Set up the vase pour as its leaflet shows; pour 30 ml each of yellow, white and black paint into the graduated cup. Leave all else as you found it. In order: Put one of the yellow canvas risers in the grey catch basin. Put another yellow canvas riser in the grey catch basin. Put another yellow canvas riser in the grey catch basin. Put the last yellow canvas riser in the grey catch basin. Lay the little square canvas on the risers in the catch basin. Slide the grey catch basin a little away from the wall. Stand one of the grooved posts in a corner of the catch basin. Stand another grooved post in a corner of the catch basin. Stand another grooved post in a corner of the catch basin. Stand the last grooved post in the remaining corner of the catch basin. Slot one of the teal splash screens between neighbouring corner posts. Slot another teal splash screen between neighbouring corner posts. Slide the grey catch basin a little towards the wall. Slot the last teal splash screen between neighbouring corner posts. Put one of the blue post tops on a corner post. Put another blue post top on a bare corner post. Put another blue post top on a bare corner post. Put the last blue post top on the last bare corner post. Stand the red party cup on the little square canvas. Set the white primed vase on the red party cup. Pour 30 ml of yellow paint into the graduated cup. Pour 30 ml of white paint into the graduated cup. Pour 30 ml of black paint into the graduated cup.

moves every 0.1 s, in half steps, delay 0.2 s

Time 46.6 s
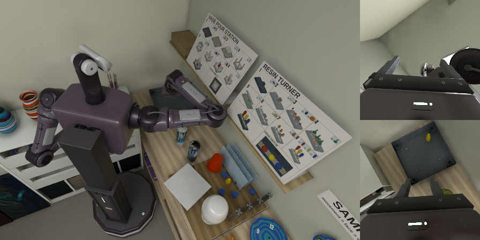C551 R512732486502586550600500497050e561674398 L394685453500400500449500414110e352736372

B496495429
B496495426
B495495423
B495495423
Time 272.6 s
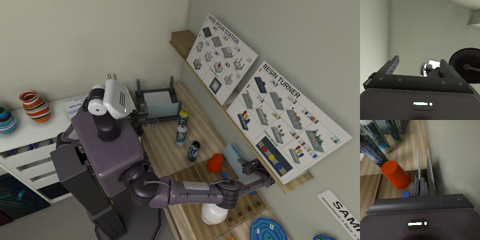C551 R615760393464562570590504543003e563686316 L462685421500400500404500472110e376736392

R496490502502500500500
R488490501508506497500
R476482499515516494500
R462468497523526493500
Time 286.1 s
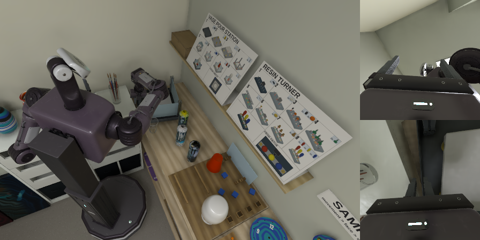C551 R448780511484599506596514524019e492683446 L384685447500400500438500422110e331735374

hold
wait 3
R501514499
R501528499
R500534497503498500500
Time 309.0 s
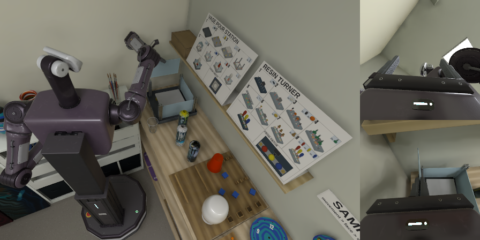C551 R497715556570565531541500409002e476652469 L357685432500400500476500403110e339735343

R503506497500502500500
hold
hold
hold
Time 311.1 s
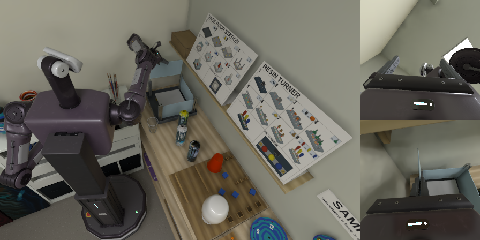C551 R500719557573562529537500407002e474656471 L357685432500400500476500403110e339735343

R499510498
R501508497
R505504498
R505502498501500497500
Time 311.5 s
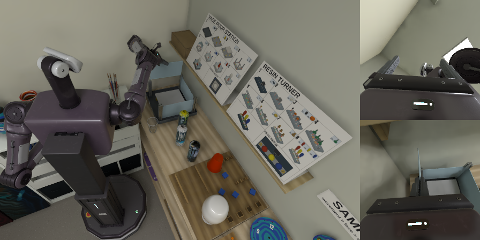C551 R500722558573562529537500407002e474657471 L357685432500400500476500403110e339735343

R498502496502500495500
R493504494504500494500
R493504494502500495500
R496506495
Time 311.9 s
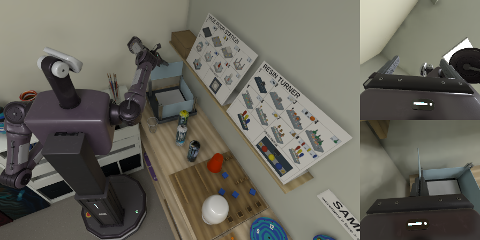C551 R501723558574560530537500407002e474658472 L357685432500400500476500403110e339735343

R498508495
hold
hold
hold
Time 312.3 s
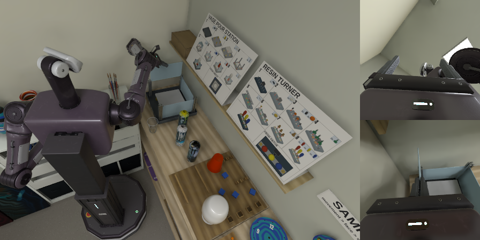C551 R500725557575559530537500407002e473659472 L357685432500400500476500403110e339735343

R498508496
R498520496
R500530496
R501534497
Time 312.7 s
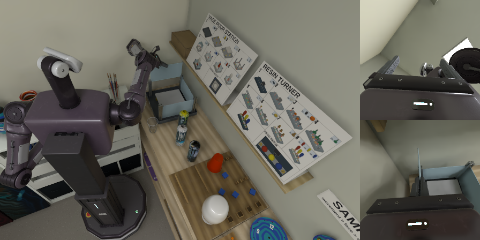C551 R500727557575559530537500407002e473660472 L357685432500400500476500403110e339735343

R500542496
R498546496
R498552496
R498556496e496548506
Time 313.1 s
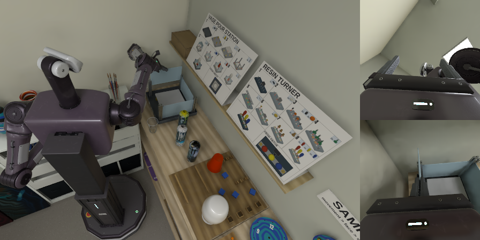C551 R500736557575559530537500407003e472664473 L357685432500400500476500403110e339735343

R500558496e500552504
R502556495e495550504
R500552496e493548503
R498546496e496544502
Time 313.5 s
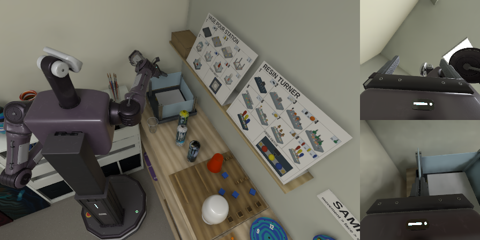C551 R500749557575559530537500407002e472674475 L357685432500400500476500403110e339735343

R498532496e489532500
R500520496
R498510496
hold
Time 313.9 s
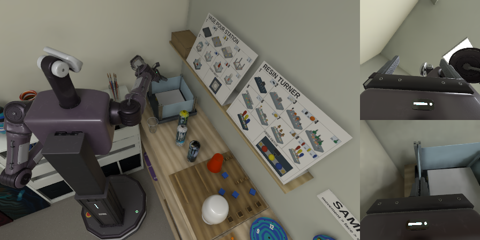C551 R500758557575559530537500407002e471682475 L357685432500400500476500403110e339735343

R500498496
hold
R500498496500500500513
hold
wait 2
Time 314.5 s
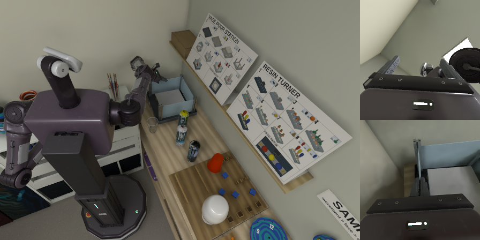C551 R500759557575559530537500407002e471683475 L357685432500400500476500403110e339735343

hold
hold
R499474498
R500448496501498502530
R503428488501492513500
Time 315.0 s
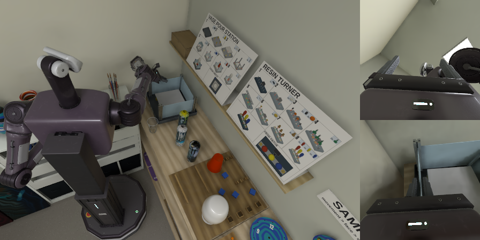C551 R500759557575559530537500407016e471683475 L357685432500400500476500403110e339735343

R506420480500484524500
R505418467501478532500
R505424452504476538500
R501440434508480534500
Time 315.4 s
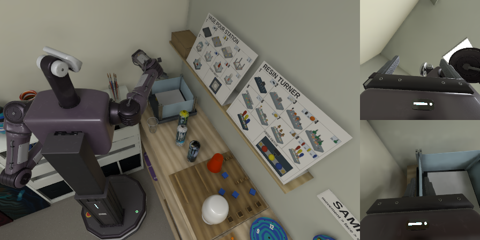C551 R500745555567566535543504410031e485669471 L357685432500400500476500403110e339735343

R497478409517488523500
R491508390520494515500
R483516383519496513500
R478512385515496515500
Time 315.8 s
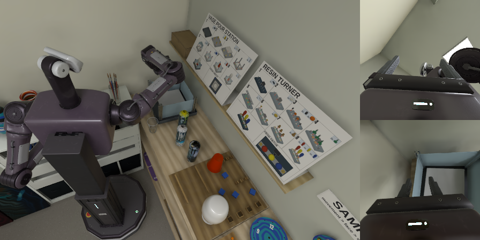C551 R501733541545575548553521418046e514660452 L358685432500400500476500403110e339735343

R474504398510492517500
R477496418506490515500
R483494442505492511500
R487496466501496508500
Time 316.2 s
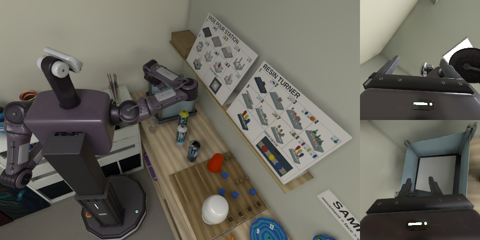C551 R497736517533573559553537424046e530668431 L357685432500400500476500403110e339735343

R493500484
hold
hold
hold
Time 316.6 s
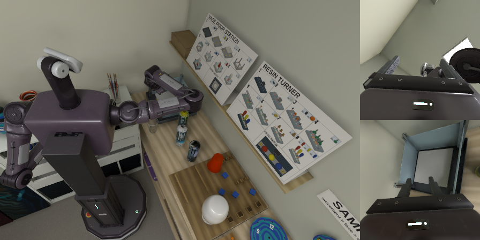C551 R494735508526574562554542427046e534673422 L358685432500400500476500403110e339736343

B500500498
B501499492
B502498482
B502496472
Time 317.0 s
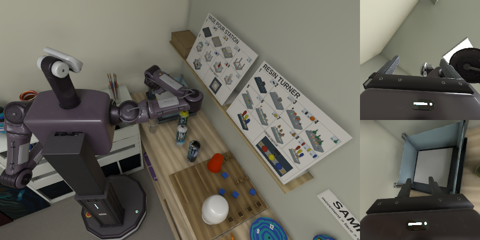C551 R494735508527574562554542427046e534673421 L358685432500400500475500403110e339735343

B503495462
B504494453
B505493444
B505492438
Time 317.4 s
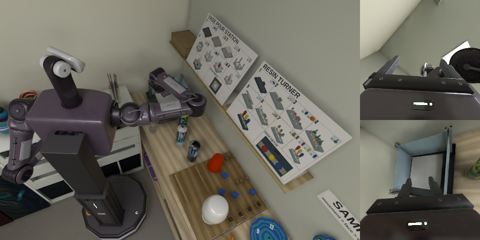C551 R506735502532574559548542423046e539673412 L363685437500400500468500405110e338735350

B505492432
B505491428
B506490424
B506490423
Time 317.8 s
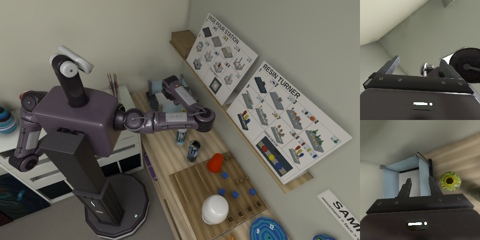C551 R531735484542574552532542415046e546673389 L379685447500400500450500413110e337735366

B506491423
B506491424
B506491426
B505491430
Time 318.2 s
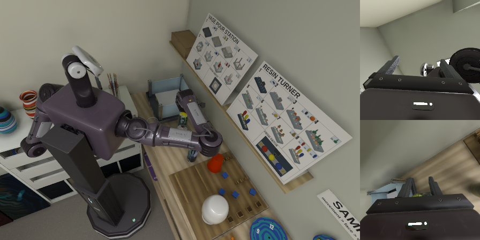C551 R557735454553574541511542410046e549673359 L400685454500400500431500427110e340735386

B505492435
B505493443
B504494451
B503495459
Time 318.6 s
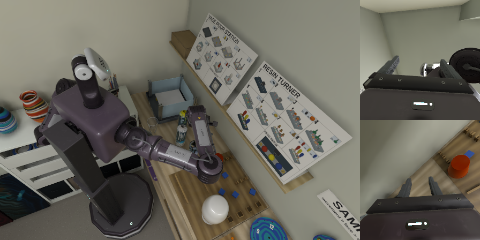C551 R573735423561574528491542410046e545673331 L420685457500400500417500444110e347735403

B503496468
B502497478
B501498488
hold
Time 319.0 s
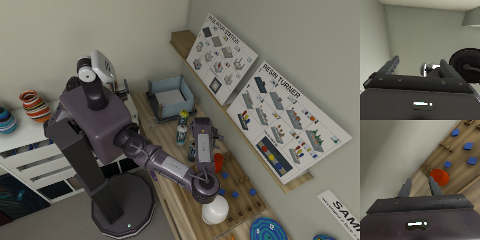C551 R580735402564574520479542412046e540673316 L433685456500400500410500455110e354735413

hold
hold
hold
hold
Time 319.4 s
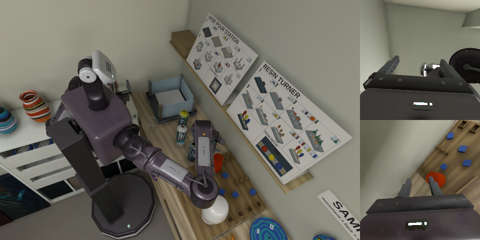C551 R581735399564574519478542412046e539673313 L435685456500400500410500457110e355735414

hold
R502512486496504501500
R505530468489510501500
R510552449483516501500
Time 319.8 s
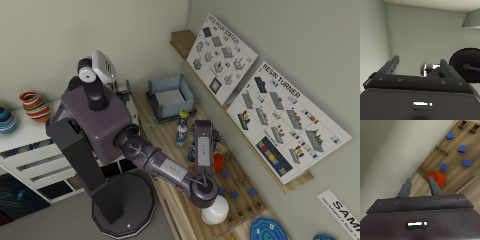C551 R581735399564574519478542412046e539673313 L435685456500400500410500457110e355735414

R516566434479520500500
R519574424477522502500
R518578420477524502500
R517578417475524501500
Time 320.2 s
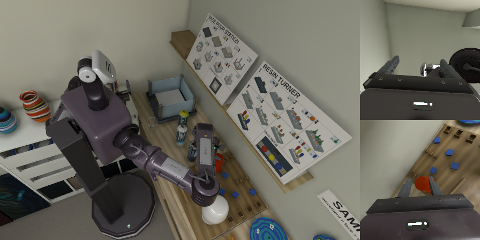C551 R584746388565576503467531411046e541673315 L435685456500400500410500457110e355735414

R516576419475524501500e524502546
R515574423477524502500e525502553
R516572428477524502500e524514556
R513564439481518501500e520520547
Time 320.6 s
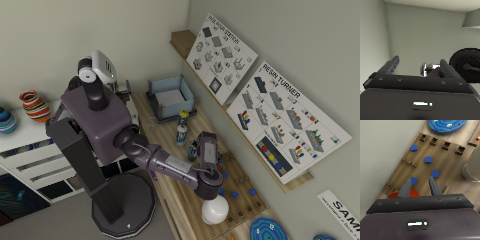C551 R588764370562575477451514414046e545675323 L435685456500400500410500457110e355735414

R506556456487512501500e514518539
R501542475494508500500e506524522
R498528493e501524511
R496514499e499514504
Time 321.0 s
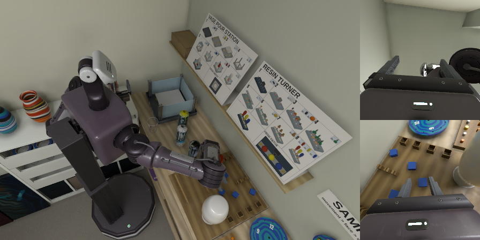C551 R592779357556571458439501421046e549678333 L435685456500400500410500457110e355736414

Re498506501
Le502496501
R498496501e498500501
R498498501498500499500e499508502
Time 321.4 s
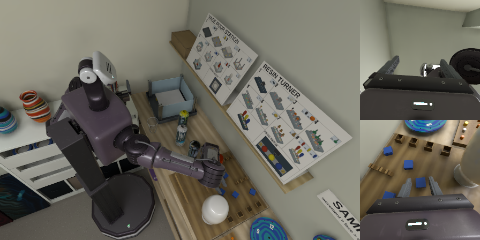C551 R592783356556571456438501422046e549681334 L435685456500400500410500457110e354737414

hold
R499496502500500500500
hold
hold
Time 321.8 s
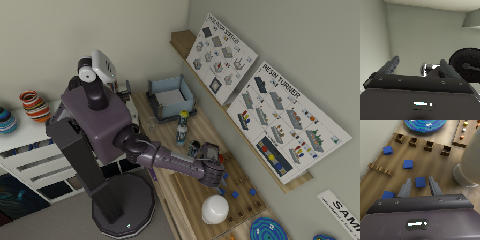C551 R592783356555570456438500422046e549682335 L435685456500400500410500457110e355735414

R496498499
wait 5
R498498501
hold
R498496501
R498496501
hold
